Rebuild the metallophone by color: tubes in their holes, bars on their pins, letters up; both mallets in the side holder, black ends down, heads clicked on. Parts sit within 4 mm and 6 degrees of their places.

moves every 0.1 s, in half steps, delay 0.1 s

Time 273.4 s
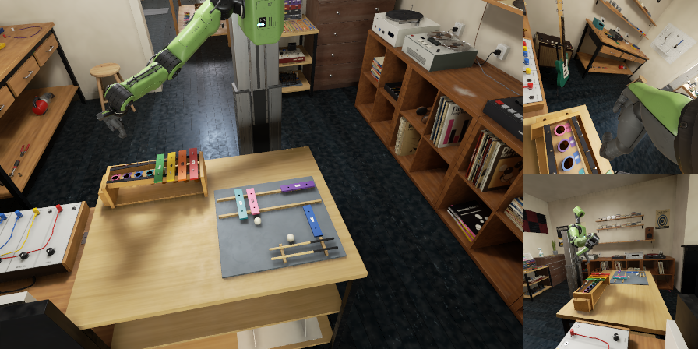C543 R354674499497600503426496567026t516518608i516574607m506544574r490540566e401629550

hold
hold
B500500504
B500500513
B500500523
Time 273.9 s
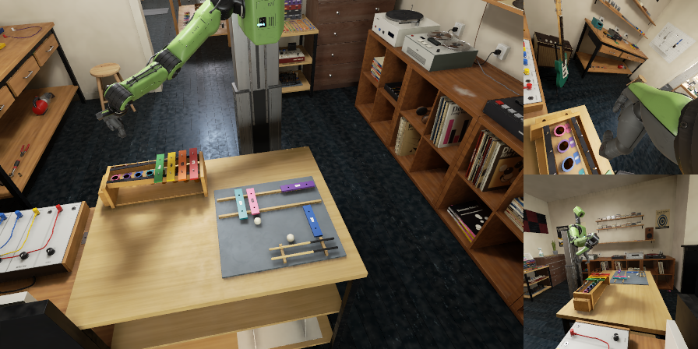C543 R354674499497600503426496567025t516519607i516575607m506543574r490540566e401629550

R504500498 B500500532
B500500541
R504500499 B500500549
B500500556
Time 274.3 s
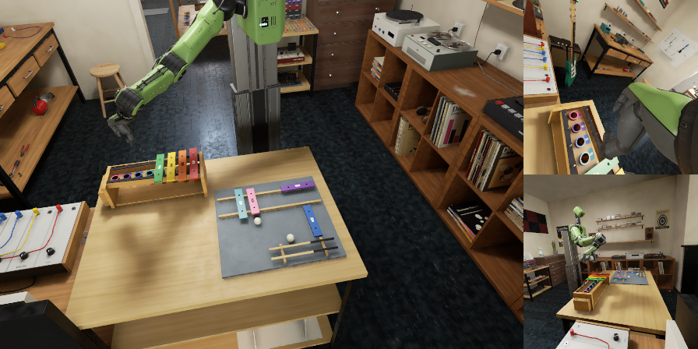C543 R367674487497600503420496560025t516519607i516575607m506543574r490540566e409629542

B500500563
R502498501500498500500 B500500569
B500500573
R502500501 B500500576
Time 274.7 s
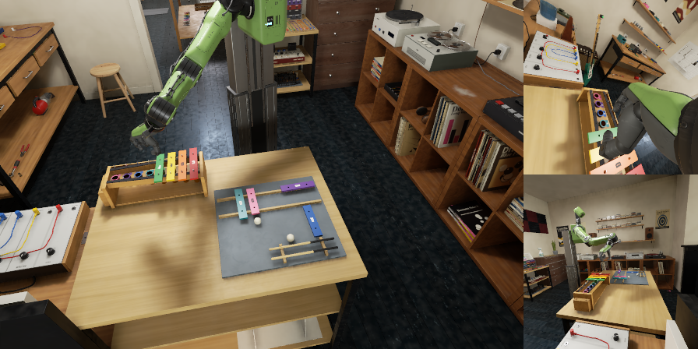C543 R396674467496600502410496543025t516519607i516575607m506543574r490540566e427629529

R502500501 B500500579
B500500581
B500500582
B500500582
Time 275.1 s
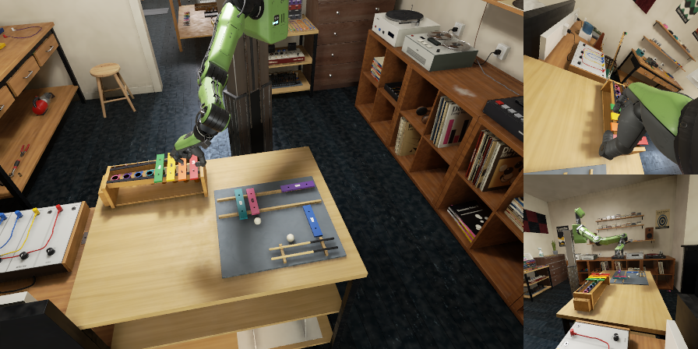C543 R438674449496600502402496521025t516519607i516575607m506543574r490540566e453630517

B500500580
B500500577
B500500573
B500500569
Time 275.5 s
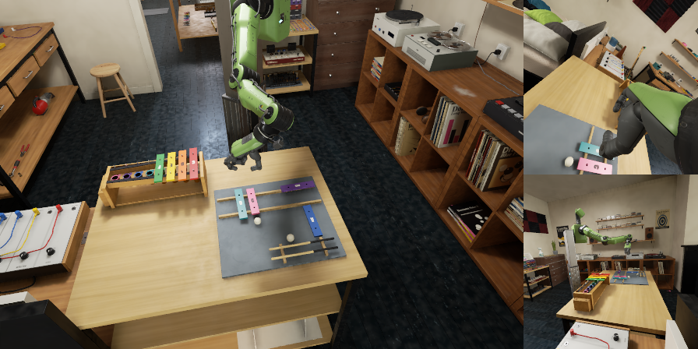C543 R483674442496600501400496497025t516519607i516575607m506543574r490540566e482630511

B500500563
B500500557
B500500549
R497498499 B500500541
